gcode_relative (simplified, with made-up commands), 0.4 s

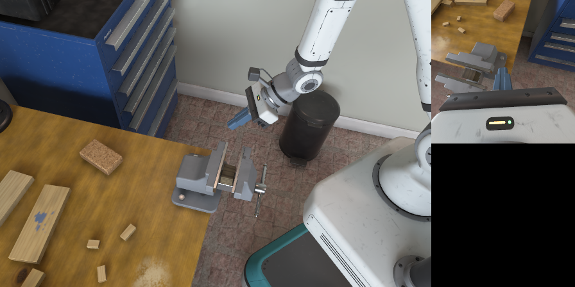R 434 207 155, 27 62 -73, 91 -42 -3, 0. Camera 10 557 823, 48 -34 -81, -52 -85 5

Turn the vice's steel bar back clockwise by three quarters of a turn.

G91 G1 X-32.6 Y-37.3 Z-29.6 A14.2 B-3.9 C6.2 S0.0
